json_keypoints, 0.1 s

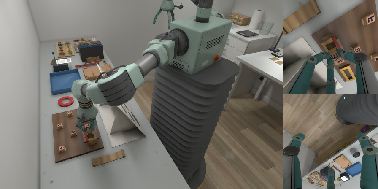R 408 -193 1214, 0 0 -100, 0 100 0, 142, tips 0 -82 147, 71 41 147, -71 41 147. L 170 572 893, 1 0 -100, 30 95 1, 14, tips 0 28 147, 7 -5 147, -7 -5 147. Base. Camera -451 821 1591, 58 -55 -61, -67 -74 4
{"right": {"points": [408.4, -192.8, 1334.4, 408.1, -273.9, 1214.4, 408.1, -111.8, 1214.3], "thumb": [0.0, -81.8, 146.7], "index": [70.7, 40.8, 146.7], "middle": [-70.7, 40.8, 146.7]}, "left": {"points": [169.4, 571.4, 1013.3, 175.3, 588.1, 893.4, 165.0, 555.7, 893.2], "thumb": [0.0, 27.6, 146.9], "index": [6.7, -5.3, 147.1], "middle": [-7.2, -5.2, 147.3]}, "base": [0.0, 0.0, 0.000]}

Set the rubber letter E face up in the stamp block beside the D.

{"right": {"points": [408.8, -192.6, 1334.3, 408.7, -273.7, 1214.3, 408.6, -111.6, 1214.3]}, "left": {"points": [160.6, 570.1, 1008.2, 163.9, 579.3, 888.2, 157.4, 560.4, 888.3], "thumb": [0.0, 14.2, 142.0], "index": [2.8, 3.2, 143.1], "middle": [-4.3, 2.2, 144.3]}, "base": [-0.2, 0.0, 0.000]}
